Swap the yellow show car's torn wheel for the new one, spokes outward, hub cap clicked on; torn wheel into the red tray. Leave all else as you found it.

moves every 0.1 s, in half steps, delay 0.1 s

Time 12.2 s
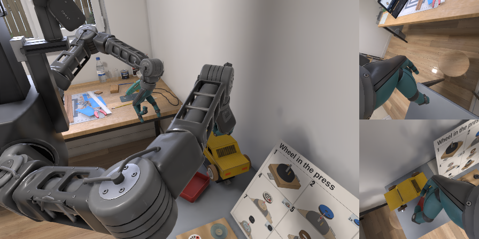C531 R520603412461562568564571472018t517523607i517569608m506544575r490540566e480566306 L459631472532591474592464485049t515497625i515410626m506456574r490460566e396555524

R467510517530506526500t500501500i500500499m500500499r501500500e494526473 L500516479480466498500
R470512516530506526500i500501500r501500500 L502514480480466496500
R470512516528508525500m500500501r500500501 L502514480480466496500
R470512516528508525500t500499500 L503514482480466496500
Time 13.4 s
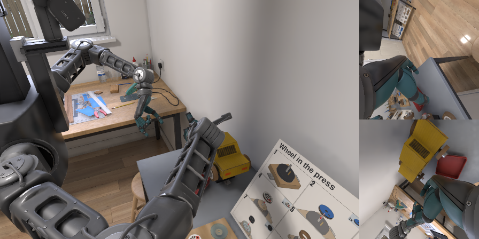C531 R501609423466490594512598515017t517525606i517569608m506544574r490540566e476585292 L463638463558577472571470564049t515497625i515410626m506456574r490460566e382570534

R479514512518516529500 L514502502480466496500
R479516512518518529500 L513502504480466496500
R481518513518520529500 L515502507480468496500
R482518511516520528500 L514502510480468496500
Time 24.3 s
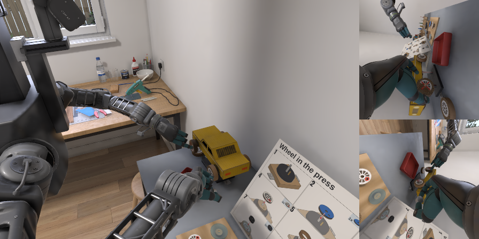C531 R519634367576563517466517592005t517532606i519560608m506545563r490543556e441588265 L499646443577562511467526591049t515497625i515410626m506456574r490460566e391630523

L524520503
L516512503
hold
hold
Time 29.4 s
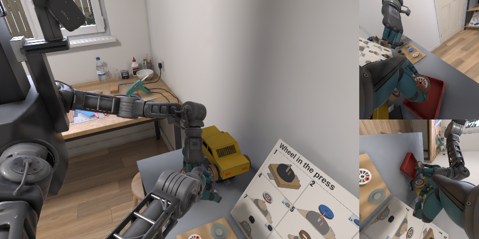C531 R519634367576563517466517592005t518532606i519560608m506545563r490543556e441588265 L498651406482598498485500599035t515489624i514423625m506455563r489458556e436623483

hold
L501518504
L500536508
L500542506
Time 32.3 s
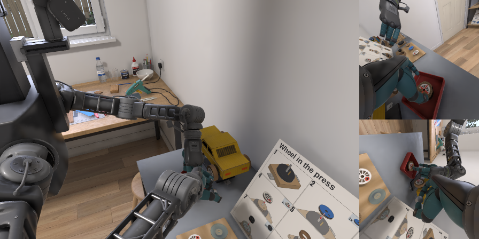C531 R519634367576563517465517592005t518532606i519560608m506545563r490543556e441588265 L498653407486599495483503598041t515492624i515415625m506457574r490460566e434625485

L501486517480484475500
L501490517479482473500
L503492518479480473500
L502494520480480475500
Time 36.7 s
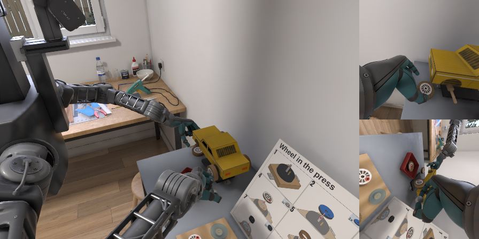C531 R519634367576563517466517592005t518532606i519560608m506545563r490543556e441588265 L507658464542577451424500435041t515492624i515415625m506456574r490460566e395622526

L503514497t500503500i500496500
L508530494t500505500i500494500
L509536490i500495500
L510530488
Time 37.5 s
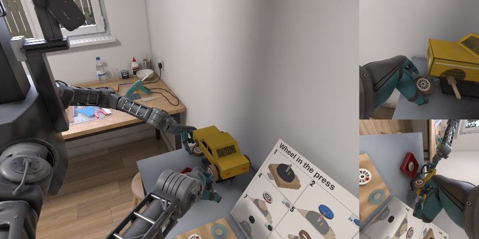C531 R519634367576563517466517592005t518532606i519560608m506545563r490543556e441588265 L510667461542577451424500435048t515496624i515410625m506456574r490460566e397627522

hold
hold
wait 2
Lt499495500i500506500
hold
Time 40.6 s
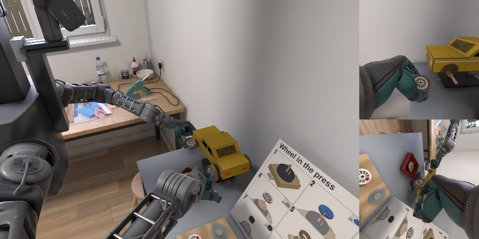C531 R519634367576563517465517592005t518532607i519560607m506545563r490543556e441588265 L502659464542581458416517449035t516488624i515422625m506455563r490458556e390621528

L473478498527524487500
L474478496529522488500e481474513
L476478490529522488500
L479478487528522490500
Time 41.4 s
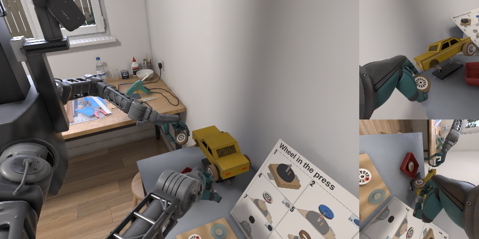C531 R519634367576563517465517592005t518532607i519560607m506545563r490543556e441588265 L492650461547586479412546492035t516488624i515422625m506454563r490457556e383613533

L489480476530522490500
L489480476530522490500
L491480474530522490500
L493482475530522490500
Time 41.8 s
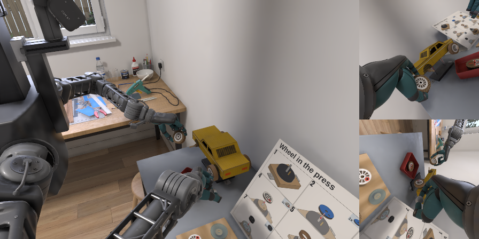C531 R519634367576563517465517592005t518532607i519560607m506545563r490543556e441588265 L490646457551586489415552513035t516488624i515422625m506454563r490457556e384610533

L497484476528522490500
L496486478528522490500
L498488480531522489500
Rt500506497i501493497 L500490481531522489500e516476501
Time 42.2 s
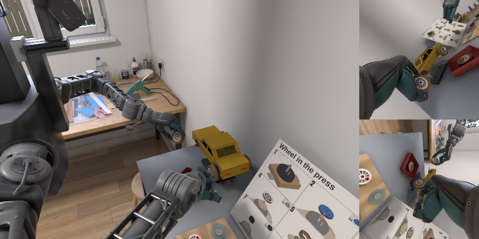C531 R519634367576563517466517592005t518532607i519560607m506545563r490543556e441588265 L489642452557582500425552541035t516488624i515422625m506454563r490457556e386608533

L501492482528522490500e516476501
L503490482528524490500
L504492480528524490500
L505494483528522490500
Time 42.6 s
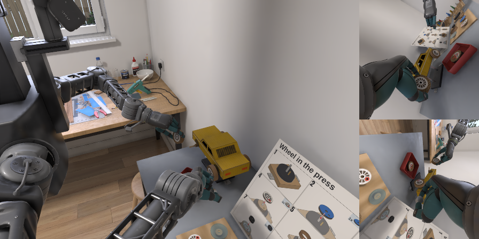C531 R519634367576563517465517592005t518532607i519560607m506545563r490543556e441588265 L489640448565576507438547563035t516488624i515422625m506454563r490457556e389603533

L505494483528522490500
L505492483528524490500
L503494482528522490500
L504494487526520491500
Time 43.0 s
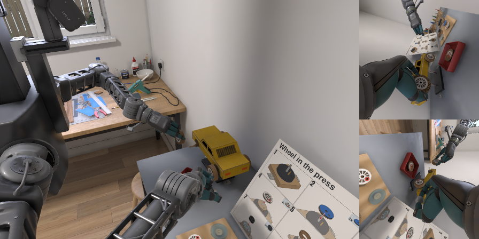C531 R519634367576563517466517592005t518532607i519560607m506545563r490543556e441588265 L490638445572568510454537581035t516488624i515422625m506454563r490457556e393599533

L504496489521516494500
L502496492512510495500
hold
hold
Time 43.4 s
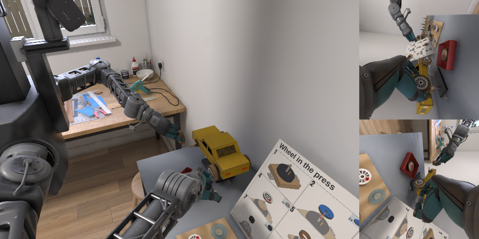C531 R519634367576563517466517592005t518532607i519560607m506545563r490543556e441588265 L491637442577562511466526590035t516488624i515422625m506454563r490457556e396595532

hold
L503516499
L508534496500502500500
L511546493
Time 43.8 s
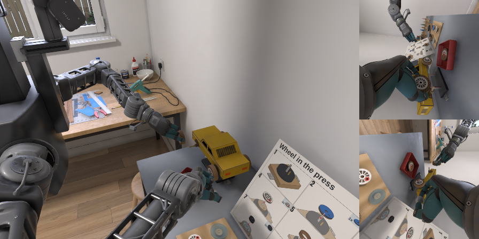C531 R519634367576563517465517592005t518532607i519560607m506545563r490543556e441588265 L491638442578562511466526590035t516488624i515422625m506454563r490457556e396596532

L511546493500504500500
L512542495
L515534498499502502500
L518520501
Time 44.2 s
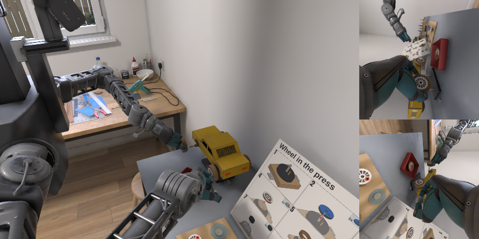C531 R519634367576563517466517592005t518532607i519560607m506545563r490543556e441588265 L493648441578562509468526591035t516488624i515422625m506454563r490457556e398602530

L520508504
L519502508
L518500510
L520498508
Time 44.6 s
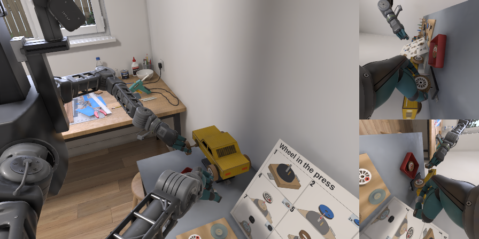C531 R519634367576563517466517592005t518532607i519560607m506545563r490543556e441588265 L497650441577563509468526591035t516488624i515422625m506454563r490457556e400603529

L524500510
L522500509
L520500508e511488497
L513500506
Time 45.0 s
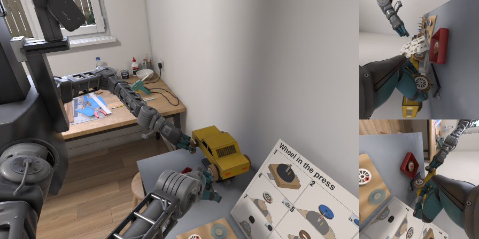C531 R519634367576563517466517592005t518532607i519560607m506545563r490543556e441588265 L502650443577563509468526591035t516488624i515422625m506454563r490457556e402603528

hold
hold
Lt501483498i502517497
Lt500494500i500506500
Lt500501500i500499500
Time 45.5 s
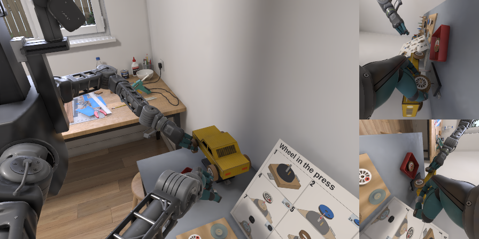C531 R519634367576563517465517592005t518532607i519560607m506545563r490543556e441588265 L504650444577563509468526591035t516488624i515422625m506454563r490457556e403601528

Lt500503500i500497500
Lt500505500i500495500
Lt499510500i500489500m500501505r500502504
Lt499507500m500501506r500503506
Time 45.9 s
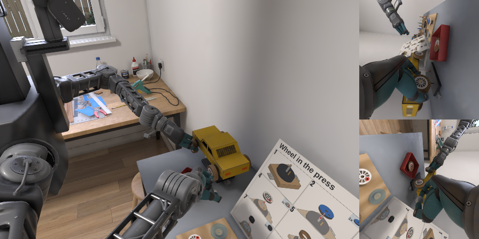C531 R519634367576563517465517592005t518532607i519560607m506545563r490543556e441588265 L504650444577563509468526591040t516491624i515418625m506454563r490457556e403601528

Lt499503500i500495500m500500506r500503507
Lm500500506r500501506
Lm500501505r500500504
Lm500501504r500499503
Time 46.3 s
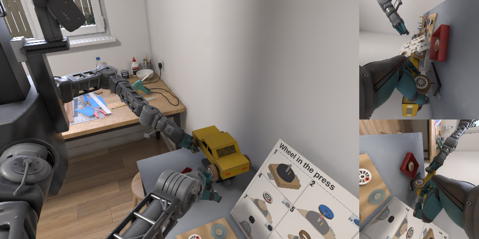C531 R519634367576563517465517592005t518532607i519560607m506545563r490543556e441588265 L504650444577563509468526591050t515497624i514409626m506455569r490460562e403601528

hold
R499500504 L496498499m500500501
R492504519499498496500 L483496493
R483510541497496489500 L468494490
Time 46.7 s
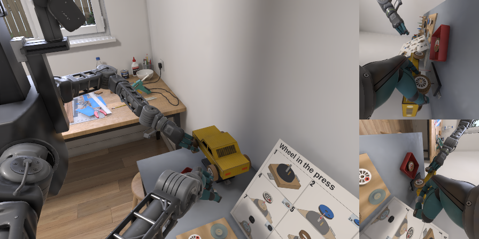C531 R519634367576563517466517592005t518532607i519560607m506545563r490543556e441588265 L503650444577563509468526591049t515497625i515410626m506456574r490459566e403601528

R472514565497492482500 L452492492
R464516581498490479500 L444488504
R463518587498490474500 L446482532
R462518589498490474500 L451478562
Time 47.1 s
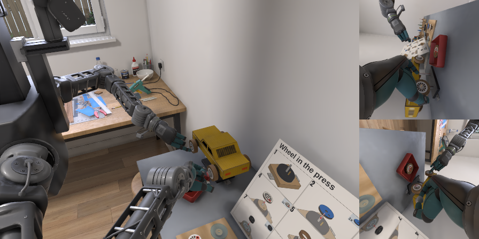C531 R514636380582555519463523590005t518532607i519560607m506545563r490543556e448593268 L494648443577563509468526591049t515497625i515410626m506456574r490459566e397601531

R462518591498490474500 L454474580
R463518591498490474500e563558561 L453472584
R464518589496490474500 L454472582
R465516586498490474500 L457474579
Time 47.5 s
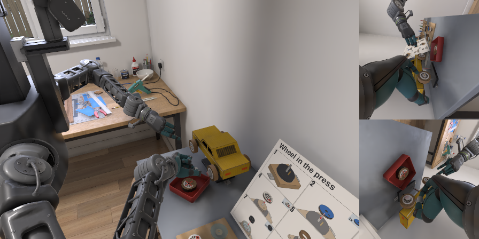C531 R507640399589539525462532587005t518532607i519560607m506545563r490543556e462604279 L485643458577563509468526591049t515497625i515410626m506456574r490459566e378595537

R471514566498492480500 L467480561
R480510546498496487500 L477486541
R487506536497496489500 L482490530502500501500
R487508536499496489500 L482490530
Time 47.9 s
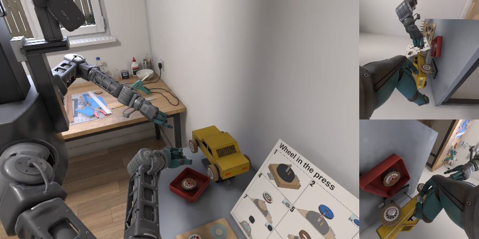C531 R501642414592527529462540584005t518532607i519560607m506545563r490543556e470616291 L477639471577563509469526591049t515497625i515410626m506456574r490459566e363588538

R484508537499496489500 L482490530e466480496
R483510541499494489500 L485492527500500500500e475488494
R483508543498494487500 L489492522e476494495
R482510545498494487500 L492494520e474508496
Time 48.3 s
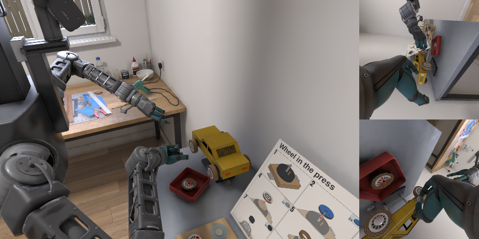C531 R498643422593520532463543582005t518532607i519560607m506545563r490543556e473621299 L474637477578563509469526591049t515497625i515410626m506456574r490459566e356584537

R482512551500496487500 L491496516
R487516561500496487500 L493498508
R496518568498496487500
R505518558
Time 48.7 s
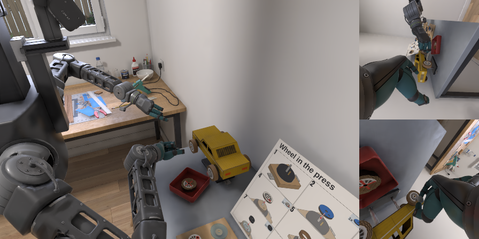C531 R495645432593512535464547580005t518532607i519560607m506545563r490543556e475628310 L473636480578562509468526591049t515497625i515410626m506456574r490459566e352586536

R511516539
R507508517500498500500 L501500498
R503502505
hold
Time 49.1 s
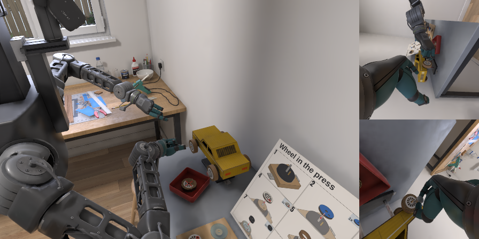C531 R496648442593508536465550579005t518532607i519560607m506545563r490543556e477632319 L473635480578562509469526591049t515497625i515410626m506456574r490459566e351586536

hold
R511508504500504500500
R520516508500508500500
R524516510500508500500
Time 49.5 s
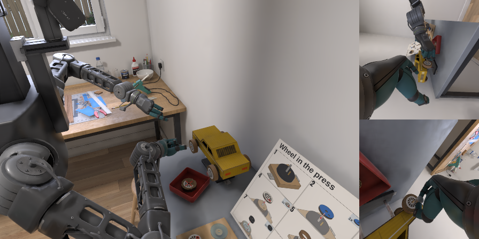C531 R498650443593508535466550580005t518532607i519560607m506545563r490543556e477632319 L473635480578562509469526591049t515497625i515410626m506456574r490459566e352586536

R520510508
R517506507
R513502504
R511500504t501507496i501493497
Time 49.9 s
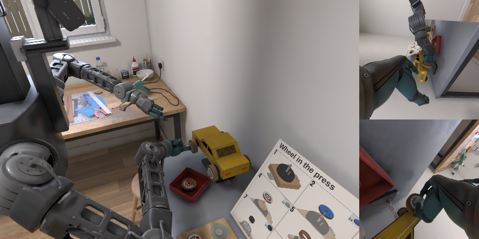C531 R502651444594508532468550581005t518532607i519560607m506545563r490543556e476633322 L473635480578562509469526591049t515497625i515410626m506456574r490459566e352586536

R510500503
R508500502
hold
hold
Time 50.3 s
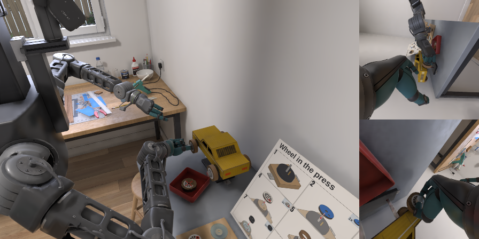C531 R504652445594508532468550581005t518533606i519561608m506545563r490543556e477633322 L473635480578562509469526591049t515497625i515410626m506456574r490459566e352586536

hold
R502500501t500503499i500496499
Rt500499500i500499500
R502500501t500497501i500502500
Rt500496500i500504499
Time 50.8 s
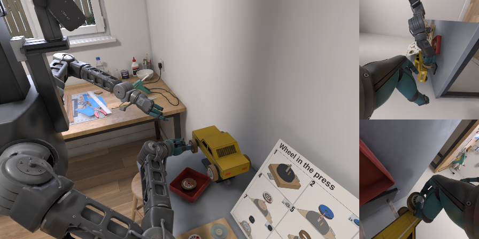C531 R504651445594508532468550581006t518532606i518561609m506545563r490543556e477633322 L473635480578562509469526591049t515497625i515410626m506456574r490459566e352586536

Rt500494500i500506499m500499503r500499503
Ri499505500m500500506r500499505
Rt500498500m500500506r500499505
Rm500500506r500499506
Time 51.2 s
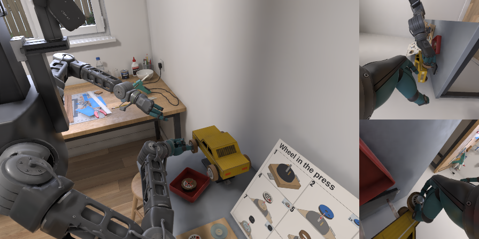C531 R504652445594508532468550581014t518526606i518567608m506544566r490542558e477633322 L473635480578562509469526591049t515497625i515410626m506456574r490459566e352586536

Rm500500505r500499505
R500500500501500498500m500499505r500499504
R497500497502500494500r500499503
R493500496504496493500
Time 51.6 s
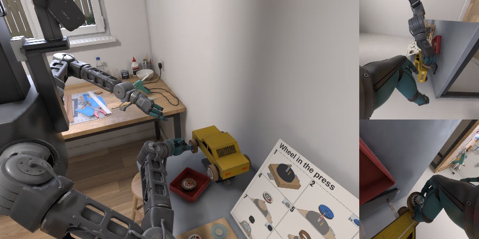C531 R504651445594508532468550581015t518526606i517568608m506544573r490541564e477633322 L473635480578562509469526591049t515497625i515410626m506456574r490459566e352586536

R491500495505496491500r500500501
R493502496503496490500
hold
hold
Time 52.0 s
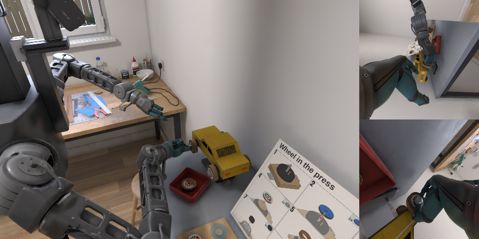C531 R503651444594501535470550581014t518526606i517568608m506543574r490540566e475634320 L473635480578562509469526591049t515497625i515410626m506456574r490459566e352586536

hold
R501500503t500505500i501495500
R503500503
Ri500495500
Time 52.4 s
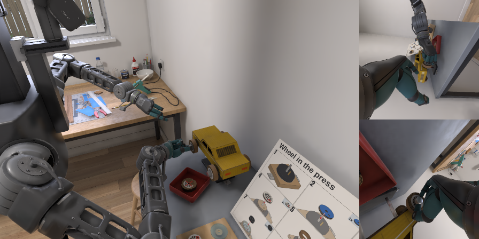C531 R503651445594500535470550581011t518528606i518566608m506543574r490540566e475634320 L473635480578562509469526591049t515497625i515410626m506456574r490459566e352586536

Ri500495500
Rt500499500i500499500
Rt500502498i501495497m500500499r500500499
Rt501508496i502490494m500500497r500500497
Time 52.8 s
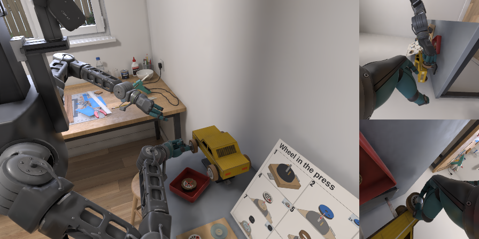C531 R503651445594500535470550581008t518530606i518563608m506543574r490540566e475634320 L473635480578562509469526591049t515497625i515410626m506456574r490459566e352586536

Rt501513494i502487492
Rt501511495i502488494m500500497r500500497
Rt501513494i503486493m500500497r500500497
R504498501m500500497
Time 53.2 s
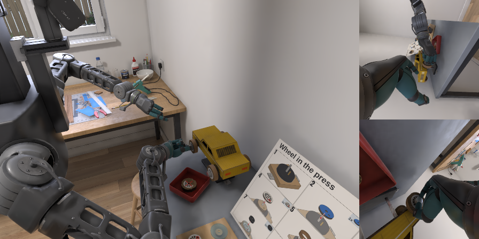C531 R503651445594500535470550581005t518532605i518561607m507543571r490540563e475634321 L473635480578562509469526591049t515497625i515410626m506456574r490459566e352586536

R506500502m500500497r500500497
R510500503i501485492m500500497r500500497
R511500504
R513500504t502512495m500500497r500501497
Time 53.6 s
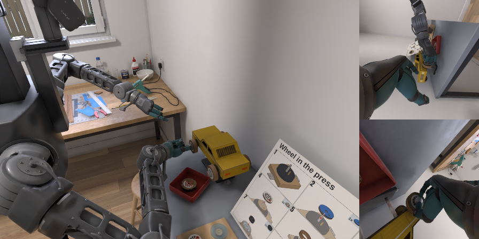C531 R503651445594501535469550581005t517532605i519562608m507543567r490540559e475634321 L472636480578563509469526591049t515497625i515410626m506456574r490459566e352586536

R517498505
hold
Rm500501498r500501499
hold
hold
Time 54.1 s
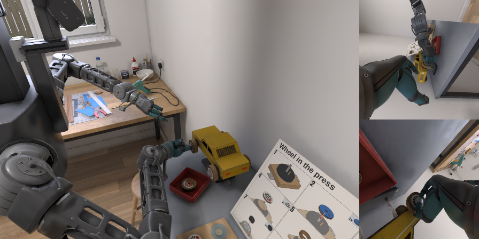C531 R503651445594501535469550581005t518532605i518562608m507543565r490541557e476634321 L472636480577563509469526591049t515497625i515410626m506456574r490459566e352586536

R508498502t501510496i502487494m500501499r500501499
R500498500t501508497i502489495
R496498499t501506498i502491496
R494498498t501505498
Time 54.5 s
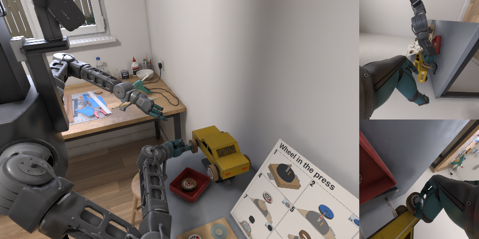C531 R503651445594500535470550581006t518532606i518561608m507545563r490543555e475634321 L473635480578562509469526591049t515497625i515410626m506456574r490459566e352586536

R495500496t500504498i501492496
Ri501493497
Ri501494497
Rt500503498
Rt500502499i500496498
Rt500501499i500498499
Rt500499500i500501500
Rt500496500i500503500
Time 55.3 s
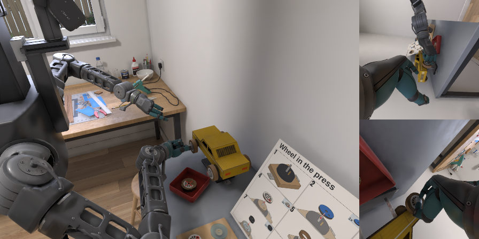C531 R502651445594500535470550581006t518532606i518561608m507545562r490543555e475634320 L473635480578562509469526591049t515497625i515410626m506456574r490459566e352586536

Rt500494501i500505500
Rt499486501i498518499m500499505r500498505
Rt498487502i498518501m500498507r500499505
Rt498490501i498512501m500498508r500499505
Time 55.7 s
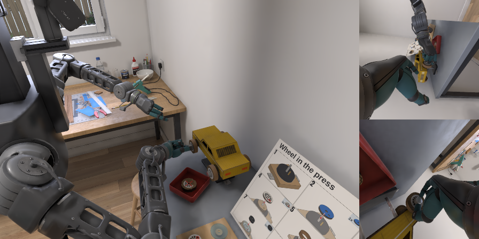C531 R502651444594500535470550581013t518527607i518565608m507545563r490543555e475634320 L473635480578562509469526591049t515497625i515410626m506456574r490459566e352586536

Rt499495501i499503501m500500506r500499506
Rt499498500m500500505
Rr500499504
Ri500499500m500500502r500500502
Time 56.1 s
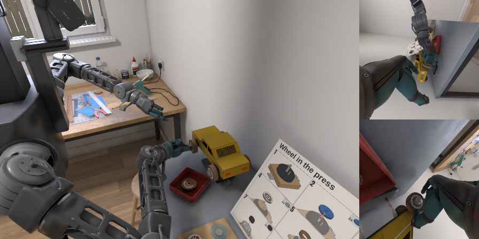C531 R502651445594500535470550581032t516515608i516580609m507543572r490540564e475634320 L473635480578562509469526591049t515497625i515410626m506456574r490459566e352586536

hold
hold
R496500499
R483500493
R467500486
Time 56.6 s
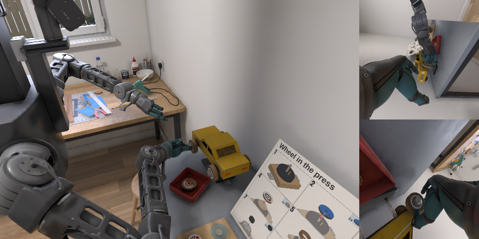C531 R502651444594500535470550581031t515515608i516579609m506543574r490540566e475634320 L473635480578562509469526591049t515497625i515410626m506456574r490459566e352586536

R454500480e493504487
R454496473501502504500
R469486463501506517500
R486476452504510528500
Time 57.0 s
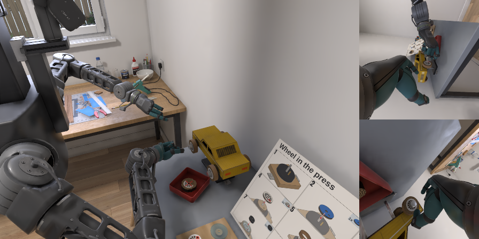C531 R494651441594501535469550581031t515515608i516579609m506543574r490540566e474635318 L473635480578562509469526591049t515497625i515410626m506456574r490459566e352586536

R498470445504510535500
R503470444503512537500
R504470447503512537500
R503470449503512537500
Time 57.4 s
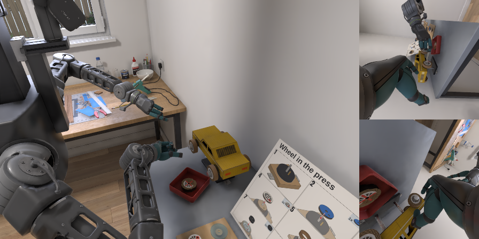C531 R492645428593526527465538586031t515515608i516579609m506543574r490540566e473630309 L473635480578562509469526591049t515497625i515410626m506456574r490459566e352586536

R504470447503512537500
R506470445503512537500
R506470445503512537500
R505472449502510534500
